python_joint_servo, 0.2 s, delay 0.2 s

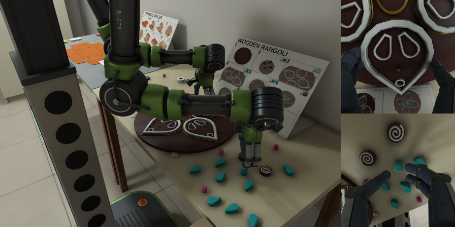R joints 46 -16 109 40 -102 80, 310 -358 65, 0 0 -100, -51 -86 0, 25, tips 0 -22 145, 12 20 146, -12 21 147. L joints -40 12 77 -36 -107 -66, 443 -2 50, 0 0 -100, 19 98 0, 119, tips 0 67 146, 12 -70 146, -12 -68 147. Torso joints 716. Base. Camera -180 -726 598, 45 72 -53, 83 -56 -5
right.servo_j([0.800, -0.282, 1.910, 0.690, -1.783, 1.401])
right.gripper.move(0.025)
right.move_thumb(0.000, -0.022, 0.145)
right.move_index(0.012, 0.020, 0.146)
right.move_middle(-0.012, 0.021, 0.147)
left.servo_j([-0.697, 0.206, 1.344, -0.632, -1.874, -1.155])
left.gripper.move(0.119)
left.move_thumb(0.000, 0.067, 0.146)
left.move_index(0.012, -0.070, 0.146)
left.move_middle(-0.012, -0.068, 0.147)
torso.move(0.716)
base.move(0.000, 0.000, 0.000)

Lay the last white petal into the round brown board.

right.move_index(0.012, 0.019, 0.146)
left.servo_j([-0.699, 0.205, 1.298, -0.633, -1.819, -1.136])
left.gripper.move(0.104)
left.move_thumb(0.000, 0.054, 0.148)
left.move_index(0.012, -0.056, 0.149)
left.move_middle(-0.012, -0.054, 0.150)
